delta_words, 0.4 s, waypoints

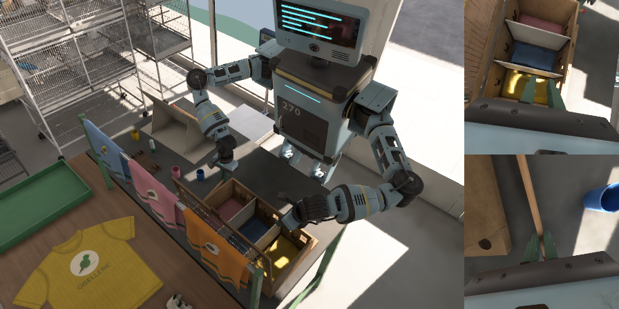R -32 1206 1017, -5 100 -8, -82 0 57, 11. L 179 1005 653, -36 87 35, 69 -1 73, 22. Base. Camera 1242, 0 72 70, 100 0 0

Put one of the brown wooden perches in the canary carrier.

R left 1 up 117 near 8 cw 1 close 11 L right 0 B500500500
